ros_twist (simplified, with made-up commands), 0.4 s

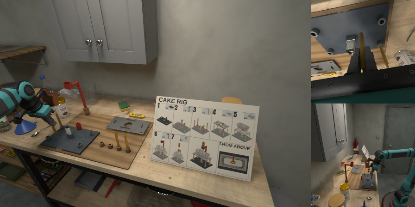R 482 45 138, 33 -5 -94, 12 99 -1, 11. Base. Camera -114 -593 611, 86 14 -49, 14 -99 -5

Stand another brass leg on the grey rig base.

twist: {linear: {x: 0.004, y: 0.106, z: -0.045}, angular: {x: 0.00, y: 0.00, z: 0.00}}
gripper: {position: 0.000}
cmd_vel: {linear: {x: 0.000, y: 0.000}, angular: {z: 0.000}}
